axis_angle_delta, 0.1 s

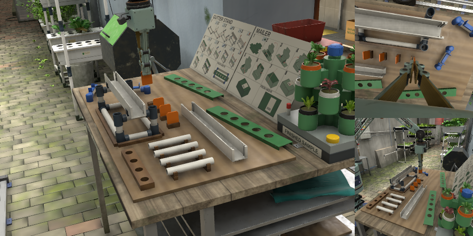R 881 253 166, 1 0 -100, 0 100 0, 3. Base. Camera 476 -1287 628, 29 87 -39, 93 -35 -7

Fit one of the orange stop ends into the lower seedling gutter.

position: -2.7 1.6 4.2; rotation: -0.29 0.96 -0.02 0.7; gripper: 0.0
